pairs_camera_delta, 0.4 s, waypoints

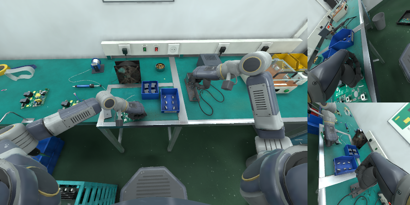R 185 -68 558, -11 51 85, -78 -57 24, 0, tips 21 44 80, 17 46 124, 6 43 74, -10 40 66, -22 39 60. L -84 89 679, 1 58 82, -94 28 -19, 0, tips 18 -39 102, 21 -50 104, 7 -44 64, -10 -42 57, -22 -42 52. Base. Head -2 54. Camera 606, 0 -58 -81

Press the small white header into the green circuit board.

R: position x=+0 y=-1 z=+1 rotation rx=+0.0 ry=-0.3 rz=-0.7 thumb thumb_x=+0 thumb_y=+0 thumb_z=+0 index index_x=-1 index_y=+2 index_z=+0 middle middle_x=+0 middle_y=+0 middle_z=+0 ring ring_x=+0 ring_y=+0 ring_z=+1 little little_x=+0 little_y=+0 little_z=+1 | L: position x=-2 y=-14 z=-18 rotation rx=-0.5 ry=-1.0 rz=+0.0 thumb thumb_x=+1 thumb_y=-8 thumb_z=-1 index index_x=+0 index_y=+6 index_z=-1 middle middle_x=+0 middle_y=+0 middle_z=-1 ring ring_x=+0 ring_y=+0 ring_z=+0 little little_x=+0 little_y=+0 little_z=-1 | base forward=+1 left=+0 turn_left=+0.0
